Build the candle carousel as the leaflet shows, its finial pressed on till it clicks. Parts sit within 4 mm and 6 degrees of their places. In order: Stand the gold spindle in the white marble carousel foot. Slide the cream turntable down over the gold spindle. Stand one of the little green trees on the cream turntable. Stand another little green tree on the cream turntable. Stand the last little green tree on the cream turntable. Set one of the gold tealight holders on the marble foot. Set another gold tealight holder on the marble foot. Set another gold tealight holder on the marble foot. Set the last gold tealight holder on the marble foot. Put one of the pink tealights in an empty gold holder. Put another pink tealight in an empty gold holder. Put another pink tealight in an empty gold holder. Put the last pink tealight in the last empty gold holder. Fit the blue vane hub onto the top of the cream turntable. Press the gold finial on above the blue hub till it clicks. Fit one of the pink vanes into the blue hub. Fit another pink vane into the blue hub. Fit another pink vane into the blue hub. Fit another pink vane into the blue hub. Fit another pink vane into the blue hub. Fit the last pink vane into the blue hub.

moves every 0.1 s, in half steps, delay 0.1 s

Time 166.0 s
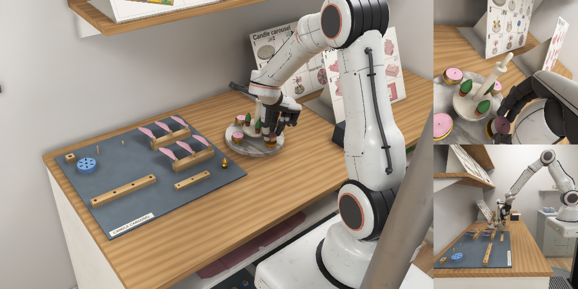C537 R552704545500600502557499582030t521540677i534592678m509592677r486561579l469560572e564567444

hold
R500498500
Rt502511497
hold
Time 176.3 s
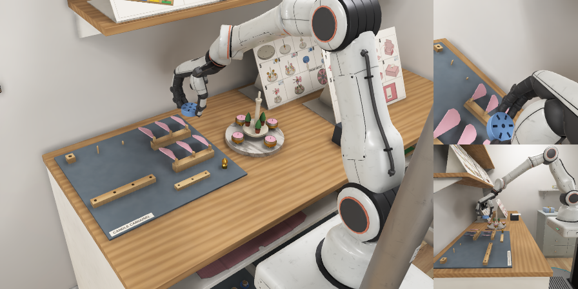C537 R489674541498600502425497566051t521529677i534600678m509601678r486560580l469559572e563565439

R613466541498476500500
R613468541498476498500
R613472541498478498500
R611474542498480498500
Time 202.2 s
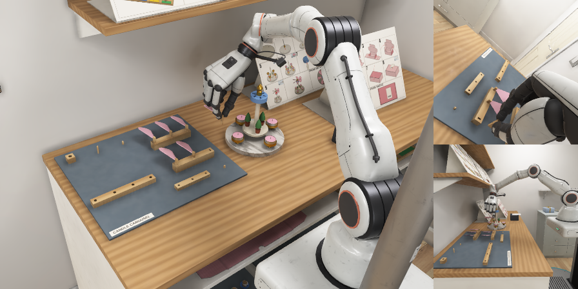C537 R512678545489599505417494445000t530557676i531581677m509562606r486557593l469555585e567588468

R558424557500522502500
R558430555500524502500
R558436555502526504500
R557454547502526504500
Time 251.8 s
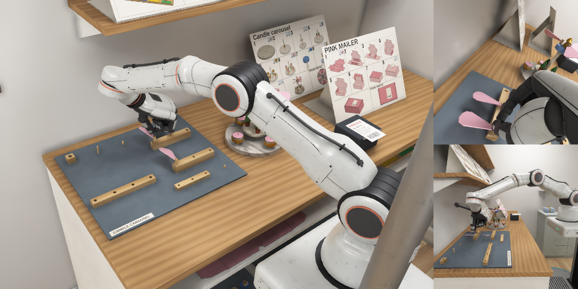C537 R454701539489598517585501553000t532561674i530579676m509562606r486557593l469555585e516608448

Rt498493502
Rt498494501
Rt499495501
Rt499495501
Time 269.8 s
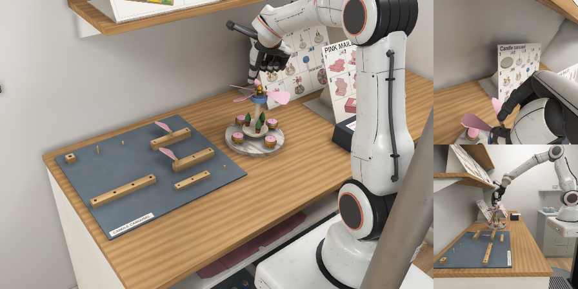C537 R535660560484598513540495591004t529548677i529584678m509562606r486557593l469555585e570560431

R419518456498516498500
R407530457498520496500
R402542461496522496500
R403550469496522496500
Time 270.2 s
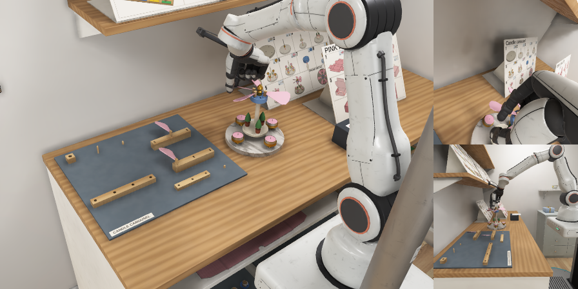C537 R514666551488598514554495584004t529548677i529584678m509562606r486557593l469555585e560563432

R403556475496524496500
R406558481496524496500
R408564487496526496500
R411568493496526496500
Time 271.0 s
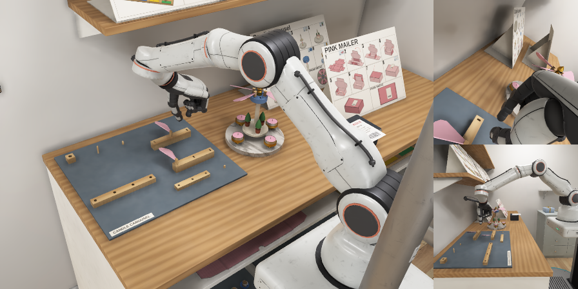C537 R476693547498599510581496558004t529548677i529584678m509562606r486557593l469555585e525597451

R451542509498510500500
R461530508500506502500
R478514504
hold
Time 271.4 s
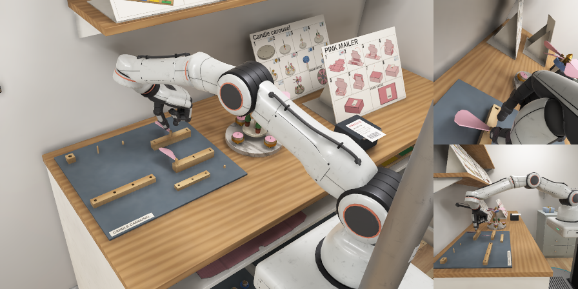C537 R467701548499600509585496553004t529548677i529584678m509562606r486557593l469555585e518613454

R500498502500498502500
hold
hold
hold
hold
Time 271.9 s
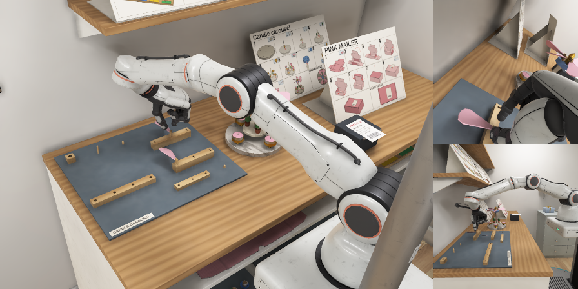C537 R467701549498600509584497554004t529548677i529584678m509562606r486557593l469555585e518613454

hold
R504498500
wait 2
R504498498
hold
R504502500
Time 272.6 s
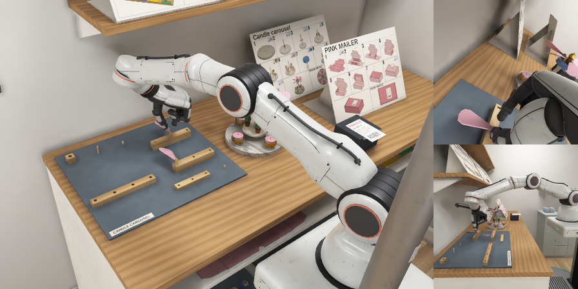C537 R467701549498600509584497554004t529548677i529584678m509562606r486557593l469555585e519612454

R502518500
R502530500498500500500
R502528498
R504516500
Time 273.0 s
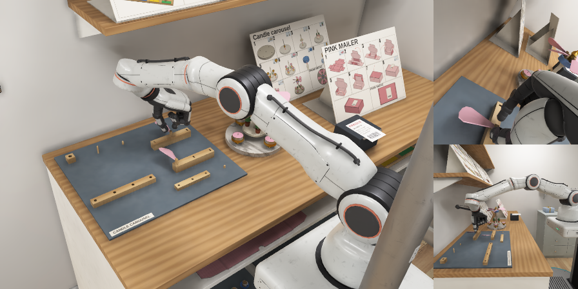C537 R467705549498600508584497554004t529548677i529584678m509562606r486557593l469555585e518615455

R504508498
hold
hold
R502496500t499502501i500498500
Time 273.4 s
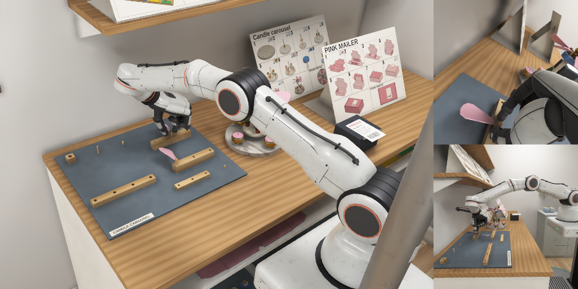C537 R467707548498600508584497554004t529548677i529584678m509562606r486557593l469555585e518616455

Rt500506499i501496499
Rt500507499i501496499
Rt501509498i501496499
Rt501507498i500496498
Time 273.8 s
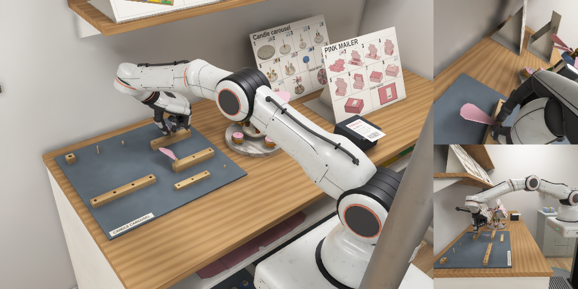C537 R467707549498600508584497554000t529553677i530580678m509562606r486557593l469555585e518616455

Rt502508498
Rt502508498i499496499
hold
Ri499495499
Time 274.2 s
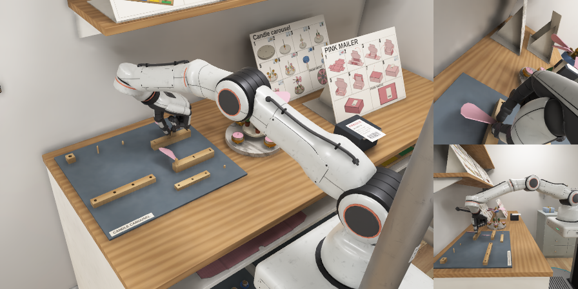C537 R467707548498600508584497554000t530556676i531581677m509562606r486557593l469555585e518616455

hold
hold
R504494500
R502490500
R502484500
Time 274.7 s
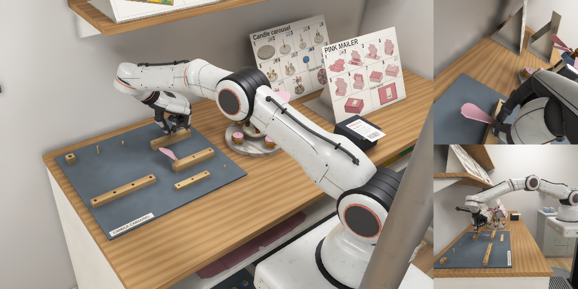C537 R467706549498600508584497554000t530557676i530581678m509562606r486557593l469555585e518615455

R504480500
R504476500
R502476500
R502482498
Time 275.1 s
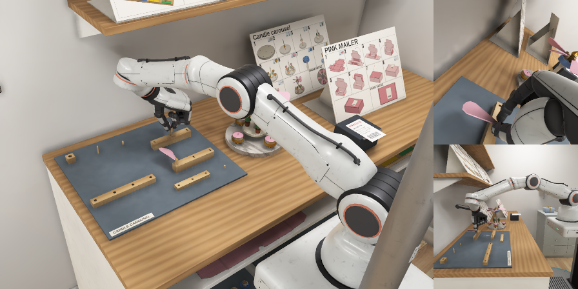C537 R467703549498600508584497554000t530557676i530581678m509562606r486557593l469555585e519614455

hold
hold
R502500500
R502496500
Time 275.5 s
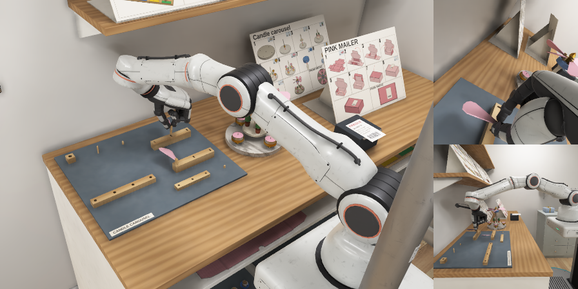C537 R467701549498600508584497554000t530557676i530581678m509562606r486557593l469555585e519613454

R508482501500498500500
R514464501500494500500
R524454504500484500500
R537450504502470500500
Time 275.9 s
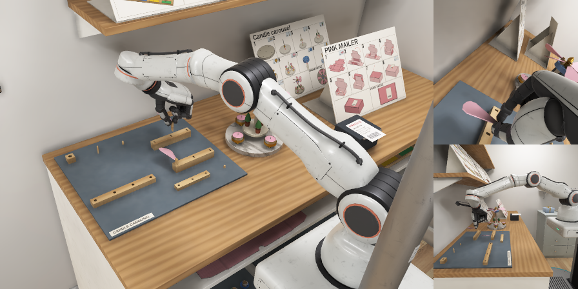C537 R469695549498600508581497559000t530557676i530581678m509562606r486557593l469555585e522605453

R545452504502458500500
R544454502500450502500
R544458502500446502500
R546460502500446502500
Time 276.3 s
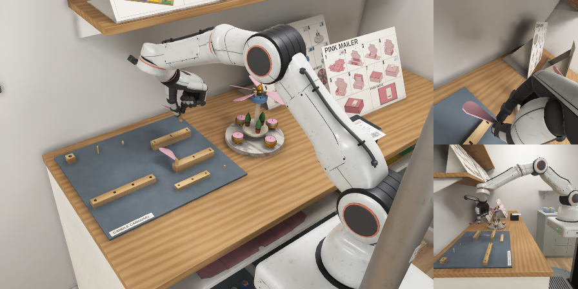C537 R478686550495600508555497583000t530557676i530581678m509562606r486557593l469555585e535583446

R546460502500444500500
R547462504500444500500
R549462505500446502500
R551464505500446504500
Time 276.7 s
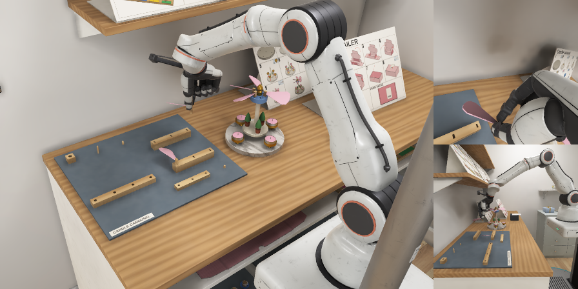C537 R486679550493600505521497598000t530557676i530581678m509562606r486557593l469555585e546573442

R543468504500454502500
R534474503500462502500
R530478503498466502500
R530480503498470502500
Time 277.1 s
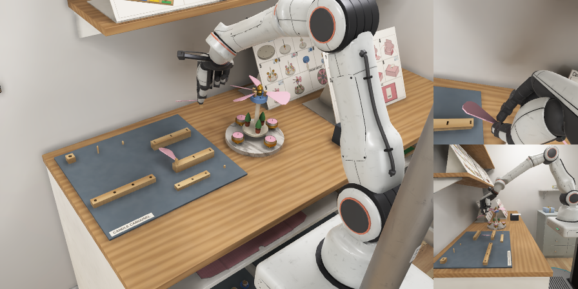C537 R495673551491600502484497599000t530557676i530581678m509562606r486557593l469555585e559565437

R528480503500472502500
R528480503500472502500
R528482503498472502500
R526484503498472502500
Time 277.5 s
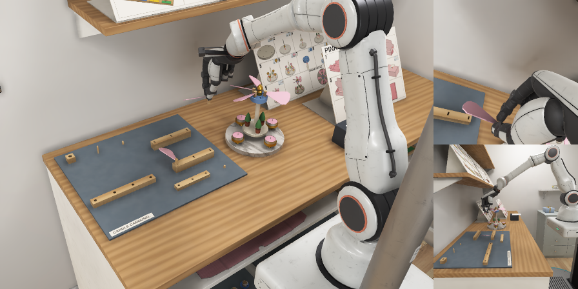C537 R501669551490600500464496593000t530557676i530581678m509562606r486557593l469555585e564564437

R526482503498472502500
R528482503498470502500
R530480503498468502500
R536480502498464502500
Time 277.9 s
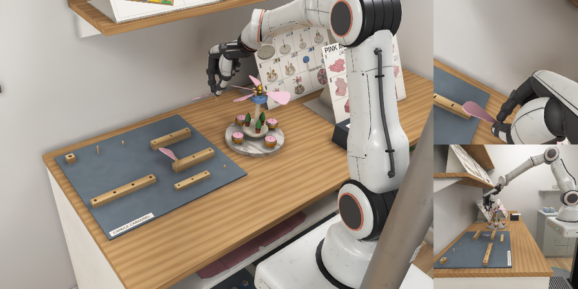C537 R508666552491600498444497583000t530557676i530581678m509562606r486557593l469555585e568564439

R543476504498456502500
R549474505498450502500
R553474507496446502500
R557476507496444500500
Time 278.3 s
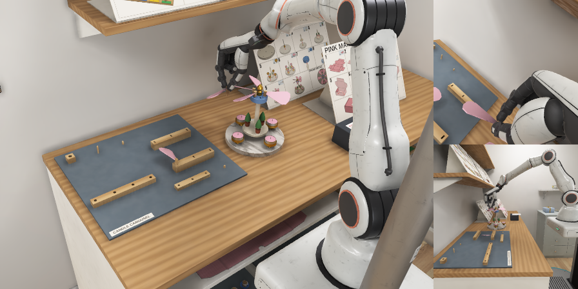C537 R517661553492600495418496557000t530557676i530581678m509562606r486557593l470555585e573567445

R561478508496442500500
R561484508494444501500
R561492508494448501500
R559502508494454501500
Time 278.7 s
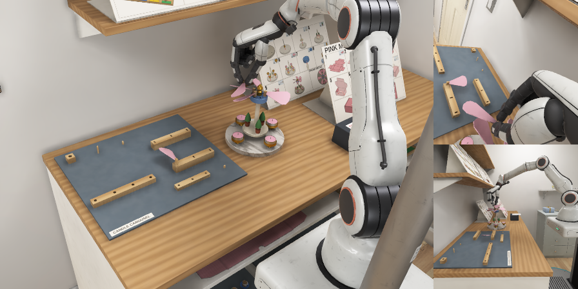C537 R531657555495600492402496518000t530557676i530581678m509562606r486557593l469555585e577575458

R555514511494460499500
R545526512496472498500
R531532509496484498500
R517526504
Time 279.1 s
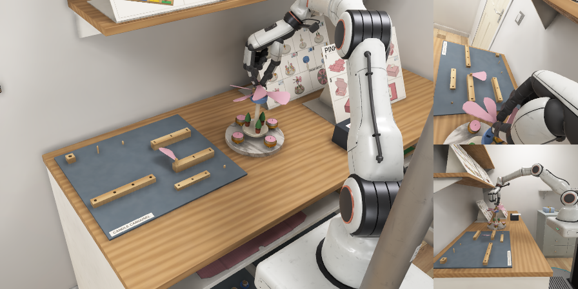C537 R541662558497599490400496496000t530557676i530581678m509562606r486557593l469555585e579586468

R506514499498498498500
hold
hold
hold
hold
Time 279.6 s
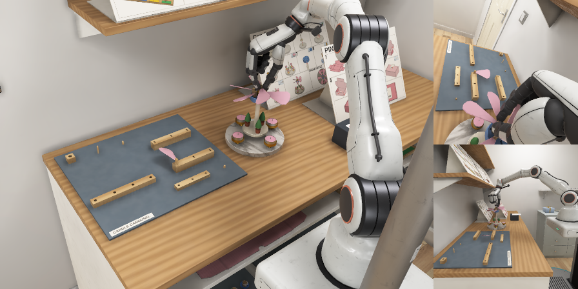C537 R541664558497599489400497496000t530557676i530581678m509562606r486557593l469555585e579587469

hold
R498498496
hold
R498498496
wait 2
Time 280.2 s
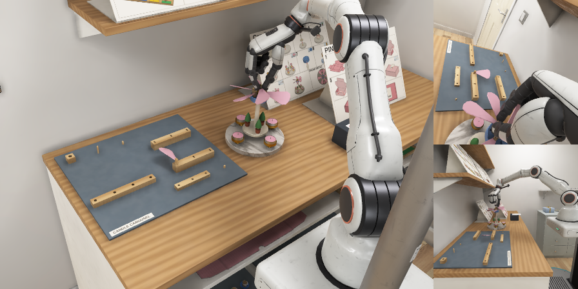C537 R541664558498599489400497496000t530557676i530581678m509562606r486557593l469555585e579587469

R502500498498494502500
R502500498496488504500
R502504498497486506500
R502504498497486506500
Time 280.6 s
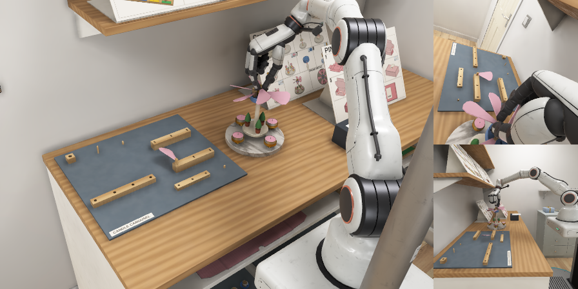C537 R541664558495599487401494489000t530557676i530581678m509562606r486557593l469555585e579591472

R502504498496488504500
R502506498496492502500
R500506498
R500508498
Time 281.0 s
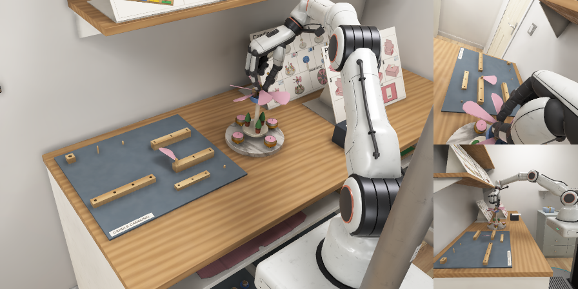C537 R541666557494599485402491482000t530557676i530581678m509562606r486557593l469555585e580595475

hold
R500500496
hold
hold
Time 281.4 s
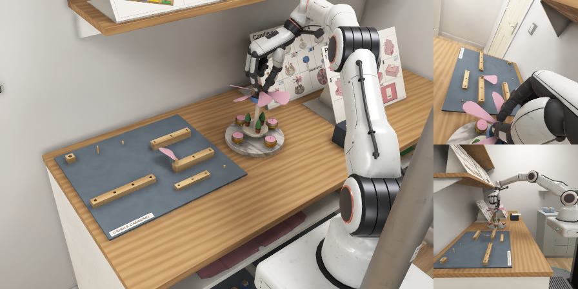C537 R541667557494599484402491483000t530557676i530581678m509562606r486557593l469555585e580596475

R502500496504500502500
R501500494508500501500
R501498492508500501500
R499498494506500501500
